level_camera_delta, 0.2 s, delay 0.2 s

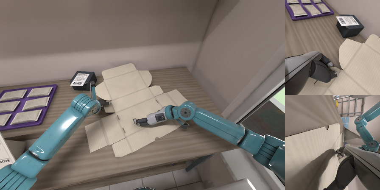R 27 546 344, -35 70 62, -88 -3 -47, 96, tips 16 -24 116, 22 120 116, 4 119 118. L -186 514 399, 55 60 58, 79 -60 -13, 0, tips 17 -44 123, 21 -57 125, 4 -54 123. Base. Head -11 48. Camera 556, 0 74 67, 100 0 0

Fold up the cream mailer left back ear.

R499509497497500502500t512506502i501497501m500500500 L506491491525526504500t503469482i498527486m501506497 B500500500 E500500
